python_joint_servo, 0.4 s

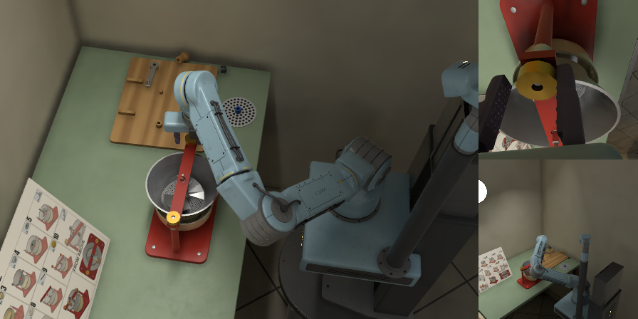R joints -56 68 -114 104 12 134 157, 491 50 191, 0 -1 -100, -99 -11 1, 43. Torso joints 401. Base. Camera 324 932 1473, 4 -55 -84, -99 -13 4
arm.servo_j([-0.983, 1.189, -1.988, 1.820, 0.205, 2.339, 2.745])
arm.gripper.move(0.043)
torso.move(0.401)
base.move(0.000, 0.000, 0.000)

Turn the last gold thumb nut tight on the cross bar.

arm.servo_j([-1.015, 1.041, -1.858, 1.823, 0.281, 2.068, 2.297])
